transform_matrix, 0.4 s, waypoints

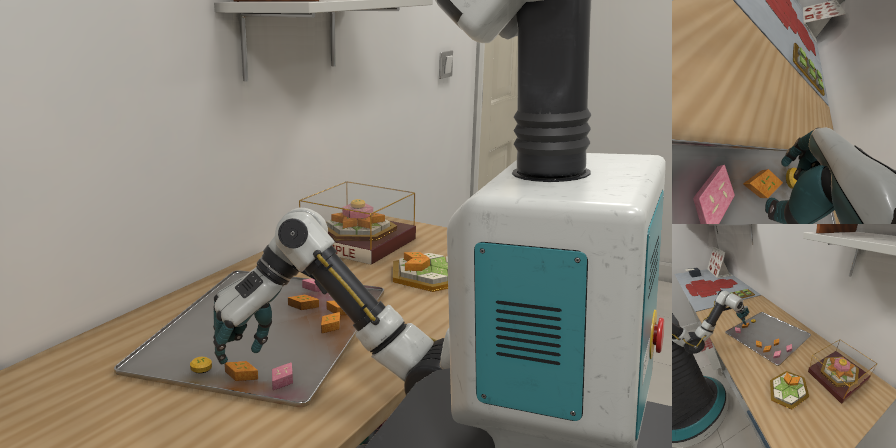R 515 -187 51, 24 -11 -96, 45 89 0, 28, tips 15 17 125, 15 77 125, 7 43 74, -10 40 66, -22 39 59. Base. Camera -116 653 610, 45 -84 -32, -88 -47 -2
matrix: -0.863 0.446 0.236 0.515 0.431 0.895 -0.115 -0.187 -0.263 0.003 -0.965 0.051; gripper: 0.028; thumb: 0.015 0.017 0.125; index: 0.015 0.077 0.125; middle: 0.007 0.043 0.074; ring: -0.010 0.040 0.066; little: -0.022 0.039 0.059
base: 0.000 0.000 0.000

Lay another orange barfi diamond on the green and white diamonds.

matrix: -0.864 0.447 0.232 0.515 0.432 0.895 -0.113 -0.188 -0.258 0.003 -0.966 0.030; little: -0.021 0.039 0.059
